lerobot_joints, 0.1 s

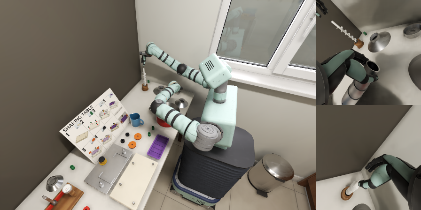R joints 87 44 -20 55 64 -116 101, 724 -357 280, 21 16 -96, 61 -79 0, 38, tips 12 14 105, 18 64 106, 3 65 105. L joints 105 5 -82 81 77 -79 103, 448 -228 84, -3 -5 -100, -88 48 0, 33, tips 13 -16 104, 17 -60 105, 3 -62 105. Torso joints 185. Base. Camera 144 685 898, 28 -67 -69, -92 -39 0
{"right_j1.pos": 87.1, "right_j2.pos": 44.4, "right_j3.pos": -19.9, "right_j4.pos": 55.4, "right_j5.pos": 63.8, "right_j6.pos": -116.0, "right_j7.pos": 100.9, "right_grip.pos": 47, "right_thumb_x.pos": 12.5, "right_thumb_y.pos": 13.9, "right_thumb_z.pos": 105.0, "right_index_x.pos": 17.6, "right_index_y.pos": 64.4, "right_index_z.pos": 105.8, "right_middle_x.pos": 3.3, "right_middle_y.pos": 65.1, "right_middle_z.pos": 105.5, "left_j1.pos": 105.1, "left_j2.pos": 5.3, "left_j3.pos": -82.0, "left_j4.pos": 81.3, "left_j5.pos": 77.0, "left_j6.pos": -79.4, "left_j7.pos": 102.5, "left_grip.pos": 41, "left_thumb_x.pos": 13.0, "left_thumb_y.pos": -16.1, "left_thumb_z.pos": 104.5, "left_index_x.pos": 17.3, "left_index_y.pos": -60.2, "left_index_z.pos": 105.3, "left_middle_x.pos": 2.9, "left_middle_y.pos": -62.4, "left_middle_z.pos": 105.0, "t1.pos": 185.2, "forward.pos": 0.0, "left.pos": 0.0, "turn_left.pos": 0.0}

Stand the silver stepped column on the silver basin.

{"right_j1.pos": 87.1, "right_j2.pos": 44.4, "right_j3.pos": -19.9, "right_j4.pos": 55.5, "right_j5.pos": 63.8, "right_j6.pos": -116.1, "right_j7.pos": 100.9, "right_grip.pos": 48, "right_thumb_x.pos": 12.7, "right_thumb_y.pos": 13.9, "right_thumb_z.pos": 105.1, "right_index_x.pos": 18.0, "right_index_y.pos": 64.9, "right_index_z.pos": 105.8, "right_middle_x.pos": 2.7, "right_middle_y.pos": 64.5, "right_middle_z.pos": 105.6, "left_j1.pos": 105.0, "left_j2.pos": 10.5, "left_j3.pos": -79.1, "left_j4.pos": 85.3, "left_j5.pos": 79.0, "left_j6.pos": -78.2, "left_j7.pos": 101.1, "left_grip.pos": 22, "left_thumb_x.pos": 14.1, "left_thumb_y.pos": -35.3, "left_thumb_z.pos": 100.2, "left_index_x.pos": 17.0, "left_index_y.pos": -48.5, "left_index_z.pos": 102.5, "left_middle_x.pos": 3.2, "left_middle_y.pos": -55.6, "left_middle_z.pos": 103.1, "t1.pos": 185.2, "forward.pos": 0.0, "left.pos": 0.0, "turn_left.pos": 0.0}
